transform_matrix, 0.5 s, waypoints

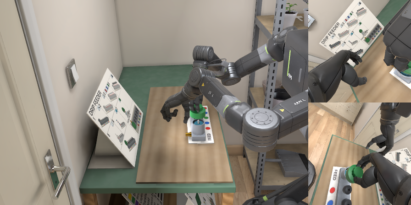R 437 -68 167, -1 0 -100, 46 89 0, 30, tips 15 23 124, 24 67 126, 6 68 125, -10 42 56, -22 41 51. L 530 40 177, 0 0 -100, -92 39 0, 52, tips 15 -13 125, 24 -81 126, 6 -80 125, -10 -40 66, -21 -39 60. Base. Camera 565 1095 843, 4 -87 -49, -100 -1 -7
right matrix: -0.888 0.460 -0.007 0.437 0.460 0.888 -0.001 -0.068 0.006 -0.004 -1.000 0.167; gripper: 0.030; thumb: 0.015 0.023 0.124; index: 0.024 0.067 0.126; middle: 0.006 0.068 0.125; ring: -0.010 0.042 0.056; little: -0.022 0.041 0.051
left matrix: -0.390 -0.921 -0.005 0.530 -0.921 0.390 -0.003 0.040 0.005 0.003 -1.000 0.177; gripper: 0.052; thumb: 0.015 -0.013 0.125; index: 0.024 -0.081 0.126; middle: 0.006 -0.080 0.125; ring: -0.010 -0.040 0.066; little: -0.021 -0.039 0.060
base: 0.000 0.000 0.000

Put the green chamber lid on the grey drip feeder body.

right matrix: -0.888 0.460 -0.005 0.435 0.460 0.888 0.001 -0.056 0.005 -0.001 -1.000 0.153; gripper: 0.015; thumb: 0.017 0.051 0.115; index: 0.022 0.052 0.120; middle: 0.006 0.055 0.120; ring: -0.011 0.042 0.056; little: -0.021 0.040 0.051
left matrix: -0.390 -0.921 -0.005 0.529 -0.921 0.390 -0.003 0.038 0.004 0.003 -1.000 0.178; gripper: 0.053; middle: 0.006 -0.081 0.125
